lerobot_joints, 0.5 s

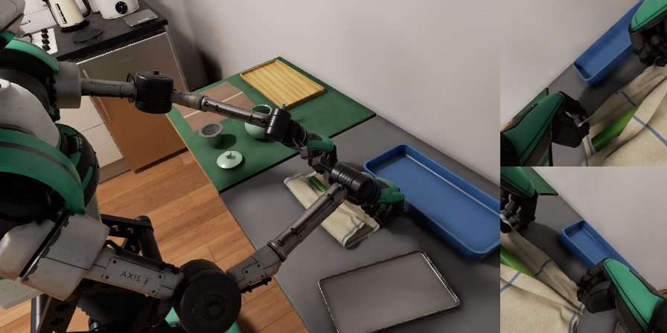R joints 38 23 -25 69 30 -57 4, 631 -230 25, 1 0 -100, 98 18 1, 0, tips 16 43 122, 21 56 125, 4 55 124, -13 52 122, -28 55 110. L joints 67 4 -83 54 33 -55 60, 620 -39 24, 1 -1 -100, -100 7 -1, 0, tips 16 -44 121, 21 -58 124, 4 -58 124, -13 -57 122, -27 -59 109. Torso joints 306. Base. Camera 234 -616 692, 23 71 -66, 88 -44 -17
{"right_j1.pos": 38.3, "right_j2.pos": 23.1, "right_j3.pos": -25.3, "right_j4.pos": 69.4, "right_j5.pos": 30.2, "right_j6.pos": -57.4, "right_j7.pos": 3.5, "right_grip.pos": 0, "right_thumb_x.pos": 16.0, "right_thumb_y.pos": 42.7, "right_thumb_z.pos": 122.1, "right_index_x.pos": 20.8, "right_index_y.pos": 56.2, "right_index_z.pos": 124.6, "right_middle_x.pos": 4.1, "right_middle_y.pos": 54.8, "right_middle_z.pos": 124.0, "right_ring_x.pos": -12.5, "right_ring_y.pos": 52.5, "right_ring_z.pos": 121.6, "right_little_x.pos": -28.0, "right_little_y.pos": 55.1, "right_little_z.pos": 109.5, "left_j1.pos": 66.9, "left_j2.pos": 4.3, "left_j3.pos": -83.3, "left_j4.pos": 54.1, "left_j5.pos": 32.8, "left_j6.pos": -54.7, "left_j7.pos": 60.4, "left_grip.pos": 0, "left_thumb_x.pos": 16.0, "left_thumb_y.pos": -44.3, "left_thumb_z.pos": 120.6, "left_index_x.pos": 21.1, "left_index_y.pos": -58.2, "left_index_z.pos": 123.6, "left_middle_x.pos": 4.4, "left_middle_y.pos": -58.2, "left_middle_z.pos": 123.8, "left_ring_x.pos": -12.7, "left_ring_y.pos": -56.6, "left_ring_z.pos": 121.6, "left_little_x.pos": -27.4, "left_little_y.pos": -58.9, "left_little_z.pos": 109.0, "t1.pos": 305.6, "forward.pos": 0.0, "left.pos": 0.0, "turn_left.pos": 0.0}

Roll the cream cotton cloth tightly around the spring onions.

{"right_j1.pos": 37.9, "right_j2.pos": 23.4, "right_j3.pos": -25.1, "right_j4.pos": 70.4, "right_j5.pos": 30.3, "right_j6.pos": -58.0, "right_j7.pos": 3.8, "right_grip.pos": 0, "right_thumb_x.pos": 16.5, "right_thumb_y.pos": 49.4, "right_thumb_z.pos": 119.7, "right_index_x.pos": 20.5, "right_index_y.pos": 51.2, "right_index_z.pos": 122.6, "right_middle_x.pos": 4.1, "right_middle_y.pos": 53.8, "right_middle_z.pos": 123.1, "right_ring_x.pos": -12.5, "right_ring_y.pos": 52.4, "right_ring_z.pos": 121.6, "right_little_x.pos": -27.9, "right_little_y.pos": 55.5, "right_little_z.pos": 109.6, "left_j1.pos": 67.0, "left_j2.pos": 4.9, "left_j3.pos": -83.5, "left_j4.pos": 55.3, "left_j5.pos": 33.0, "left_j6.pos": -55.3, "left_j7.pos": 60.7, "left_grip.pos": 0, "left_thumb_x.pos": 16.2, "left_thumb_y.pos": -46.8, "left_thumb_z.pos": 119.7, "left_index_x.pos": 20.9, "left_index_y.pos": -56.0, "left_index_z.pos": 123.1, "left_middle_x.pos": 4.4, "left_middle_y.pos": -58.0, "left_middle_z.pos": 123.7, "left_ring_x.pos": -12.7, "left_ring_y.pos": -57.4, "left_ring_z.pos": 121.6, "left_little_x.pos": -27.3, "left_little_y.pos": -58.8, "left_little_z.pos": 109.0, "t1.pos": 306.2, "forward.pos": -0.1, "left.pos": 0.0, "turn_left.pos": 0.0}
